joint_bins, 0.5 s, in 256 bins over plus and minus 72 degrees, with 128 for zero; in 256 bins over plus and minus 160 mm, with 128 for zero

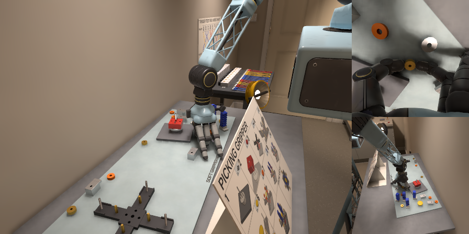R joints 65 75 36 121 -109 37 -74, 471 -227 12, 1 0 -100, -68 74 0, 22, tips 0 -25 157, 30 122 159, 0 21 160, -30 122 160. Torso joints 693. Camera 173 515 505, 44 -79 -43, -88 -47 -4

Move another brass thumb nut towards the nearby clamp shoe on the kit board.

128 124 129 131 131 127 127 12 128 129 128 128 122 133 128 126 127 128 122 134 128
